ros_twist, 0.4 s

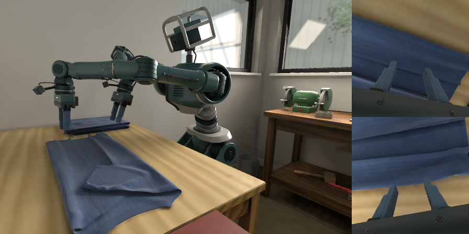R 425 17 922, 34 7 -94, 21 -98 0, 50. L 626 63 920, 7 2 -100, 21 -98 0, 50. Base. Camera 625 920 1101, -48 -86 -19, -87 49 1

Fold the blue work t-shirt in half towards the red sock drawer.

right_twist: {linear: {x: 0.000, y: 0.000, z: 0.000}, angular: {x: 0.00, y: 0.00, z: 0.00}}
right_gripper: {position: 0.050}
left_twist: {linear: {x: 0.000, y: 0.000, z: 0.000}, angular: {x: 0.00, y: 0.00, z: 0.00}}
left_gripper: {position: 0.050}
cmd_vel: {linear: {x: 0.084, y: -0.143}, angular: {z: -0.158}}
